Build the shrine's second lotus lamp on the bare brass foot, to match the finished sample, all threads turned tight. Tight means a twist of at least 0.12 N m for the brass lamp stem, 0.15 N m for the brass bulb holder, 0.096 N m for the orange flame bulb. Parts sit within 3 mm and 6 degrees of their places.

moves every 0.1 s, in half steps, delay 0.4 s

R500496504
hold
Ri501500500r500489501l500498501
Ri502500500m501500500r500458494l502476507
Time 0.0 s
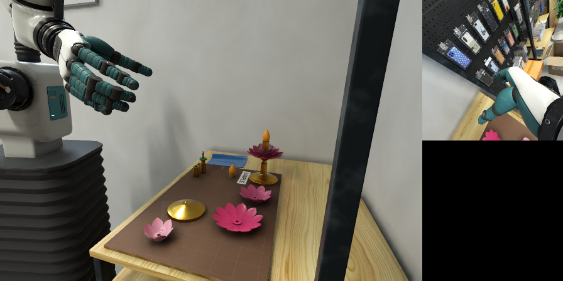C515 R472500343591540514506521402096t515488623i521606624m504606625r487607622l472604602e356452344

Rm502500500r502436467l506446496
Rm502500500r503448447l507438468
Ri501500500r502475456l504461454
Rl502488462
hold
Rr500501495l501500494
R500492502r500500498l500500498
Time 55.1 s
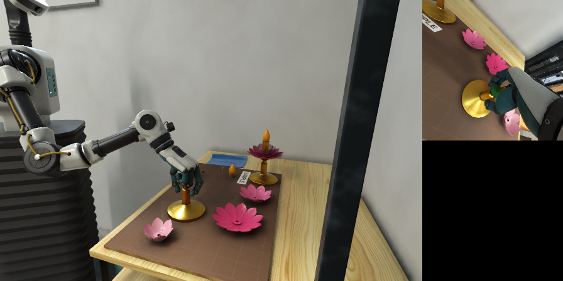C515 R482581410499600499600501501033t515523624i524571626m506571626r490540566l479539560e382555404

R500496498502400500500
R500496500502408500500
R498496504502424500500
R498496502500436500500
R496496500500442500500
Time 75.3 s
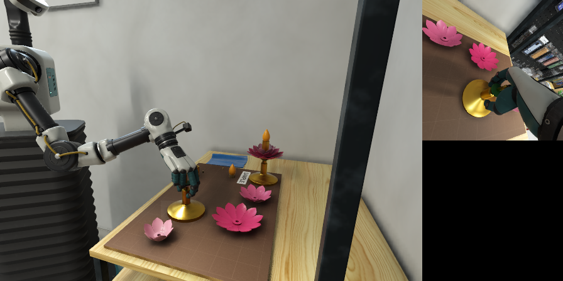C515 R482582410499600499585500447033t515523624i523571626m507571625r490541564l479539559e385560420

R498496498502392500500r500499501
R500494500504396500500
R500494498504398500500
R500494498502400500500
R500494500502410500500
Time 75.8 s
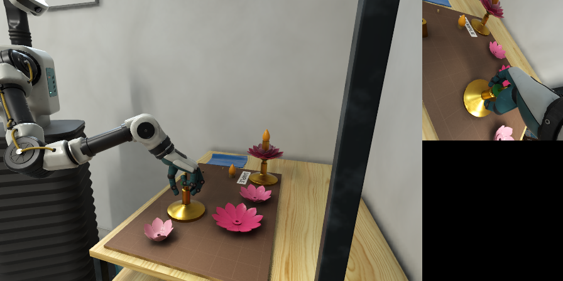C515 R482582410499600498592501539033t515523624i523571626m507571625r490540566l478539560e383550398

R500494502502424500500
R498494502500434500500
R496494500500442500500
R496494504500462500500
R496496504500484500500
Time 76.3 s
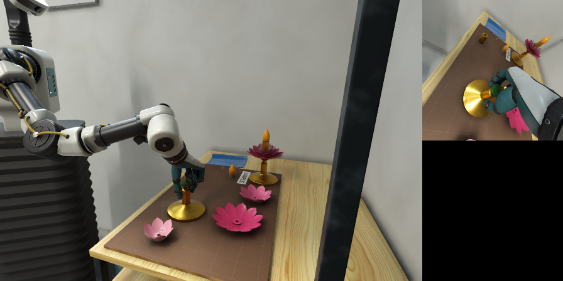C515 R482582410500600500538500592033t515523624i523571626m507571625r490540566l478539560e399539404

hold
hold
Rt500501500i500498500
R496494502t500511500i500489500m500489500
Rt500504500i500498500m500498500r500500499l500500499
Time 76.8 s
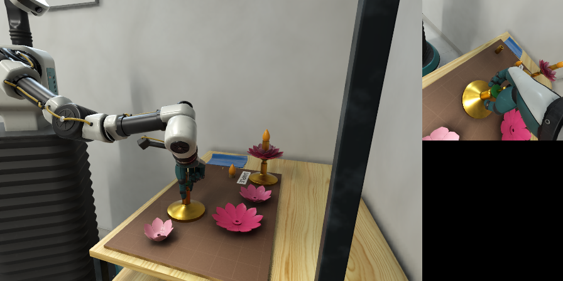C515 R482582410500600500512500599033t515523624i523571626m507571625r490540566l478539560e408531411

Rt500504500i500495500m500496500r499500500l501500500
hold
Rt500505499i500495499m500496499r500501500l501500500
Rt500509498i499494499m500495499r500500497l500500498
Rt500509497i499494498
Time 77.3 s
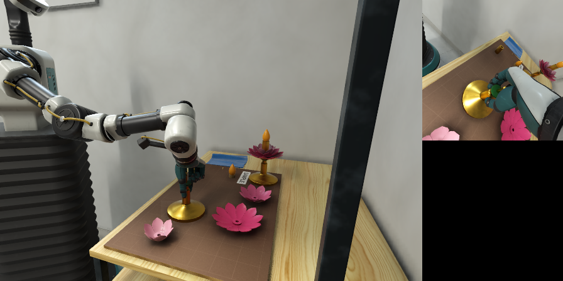C515 R483581410500600500512500599023t515528624i524565626m507566625r490540566l479539559e408531411

Rt501507498i499496499r500500497l501500497
R496496500500514500500i500495499m499496499r500500497
R496496500500538500500l501501497
R494496500498556500500t501508499r500500497
R494496502500564498500t501509498i499494498m500496498r500500497l500500498
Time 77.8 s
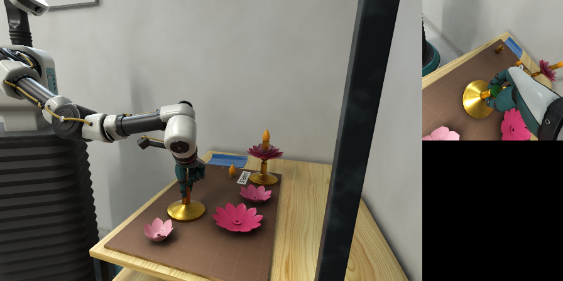C515 R482581410500600500512500599018t515530624i523563625m507564625r490540563l479539557e408531411

R496496502500576500500t501510498m500495498l500500498
R496496502500588500500t502510497r500501497l500500498
R496496504500598500500l500501498
R496496504500600498500
R496496504500602498500
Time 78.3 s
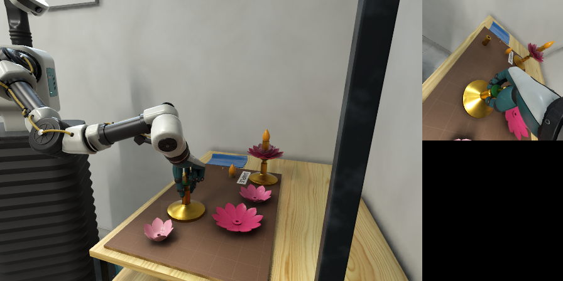C515 R482581410500600500553501585018t514530624i524562626m506564625r490540559l479540554e394542401

R496496504500604498500m500494498r500501499l500501499
R496496504500610500500
R498496504500614500500
R498496502498618500500t503508498i498493498r499502499
R498496502498620500500
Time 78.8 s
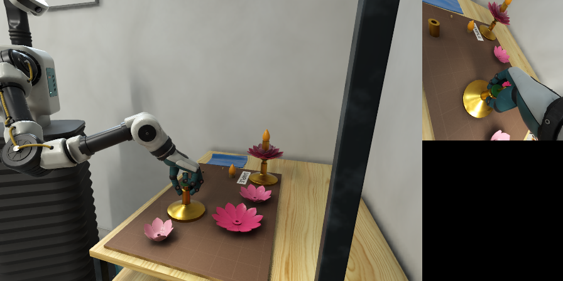C515 R482581410500600500600500509017t514531624i524563626m506565625r490541557l478541552e381553400

R498496504498622502500
R498496504498620502500
R496496504498620502500
R496496504498616502500
R498496504498610502500
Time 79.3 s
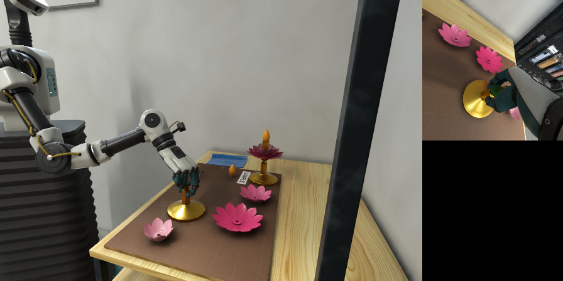C515 R482582410500600501570501429018t516531624i524563626m506564625r490543556l478542551e389560425

R496496504498592502500
R496496504498574502500t500509498
R496496502500562502500
R498496502500558500500
R496496502500544500500
